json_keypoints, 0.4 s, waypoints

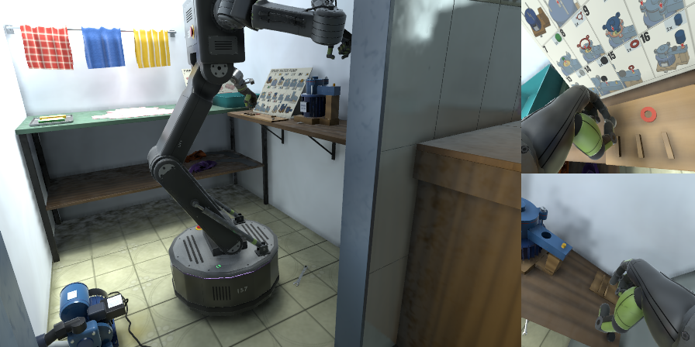R 474 -183 1049, 0 0 -100, 99 13 0, 23, tips 17 21 106, 17 73 107, 6 44 74, -10 40 66, -21 39 60. L 363 535 794, 0 1 -100, -88 -48 0, 0, tips 17 -36 106, 19 -53 108, 6 -44 69, -9 -41 61, -21 -40 55. Base. Camera -316 -1296 1027, 35 88 -32, 93 -38 -3
{"right": {"points": [474.5, -182.5, 1169.2, 453.0, -185.8, 1049.2, 495.6, -180.0, 1049.1], "thumb": [16.8, 20.5, 106.1], "index": [16.9, 73.2, 107.3], "middle": [6.2, 43.9, 74.3], "ring": [-9.6, 39.9, 65.8], "little": [-20.8, 39.2, 59.9]}, "left": {"points": [362.9, 534.2, 913.8, 353.8, 530.4, 793.8, 371.4, 540.0, 793.8], "thumb": [17.1, -35.5, 105.8], "index": [18.9, -53.3, 107.8], "middle": [6.4, -43.6, 68.6], "ring": [-9.5, -40.9, 61.1], "little": [-21.3, -39.8, 54.8]}, "base": [0.0, 0.0, 0.000]}

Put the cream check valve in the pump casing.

{"right": {"points": [474.3, -182.7, 1169.3, 452.4, -185.8, 1049.4, 495.7, -180.0, 1049.3], "thumb": [16.8, 20.5, 106.2], "index": [16.6, 74.0, 107.6], "middle": [6.2, 43.9, 74.4], "ring": [-9.7, 39.9, 65.6], "little": [-20.6, 39.2, 59.9]}, "left": {"points": [400.3, 459.6, 1033.9, 389.8, 458.0, 914.0, 409.2, 463.0, 913.9], "thumb": [17.3, -38.0, 104.8], "index": [19.2, -51.9, 107.2], "middle": [6.3, -43.5, 68.5], "ring": [-9.6, -41.0, 61.1], "little": [-20.5, -40.1, 55.3]}}
